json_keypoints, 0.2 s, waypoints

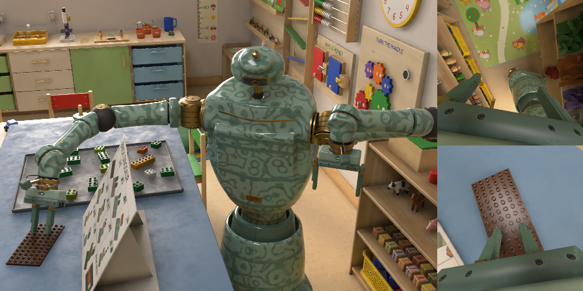R 675 -516 26, 49 4 -87, 8 -100 -1, 36. L 393 300 163, 0 0 -100, 0 -100 0, 110. Base. Camera 1686 394 893, -85 -30 -43, -33 95 0
{"right": {"points": [616.3, -521.0, 130.3, 672.6, -487.8, 25.8, 677.1, -543.6, 25.5]}, "left": {"points": [392.9, 299.9, 283.3, 392.8, 234.7, 163.4, 392.7, 364.7, 163.2]}, "base": [0.0, 0.0, 0.000]}

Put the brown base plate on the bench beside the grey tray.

{"right": {"points": [588.7, -530.7, 128.1, 641.7, -493.3, 23.3, 650.1, -548.7, 22.7]}, "left": {"points": [393.1, 299.7, 283.2, 393.1, 234.6, 163.3, 393.0, 364.6, 163.2]}}
